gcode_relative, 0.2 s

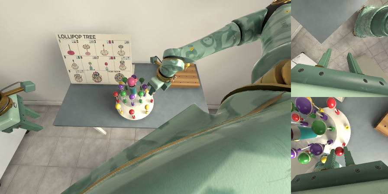R 345 -243 155, 17 22 -96, 20 -96 -19, 25. L 432 220 233, 0 0 -100, -100 -2 0, 48. Base. Head -33 60. Camera 103 -37 638, 42 -28 -86, -55 -83 0

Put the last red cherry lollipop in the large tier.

T1 G91 G1 X-1.0 Y0.4 Z0.1 A-0.4 B-0.1 C0.4 S0.0
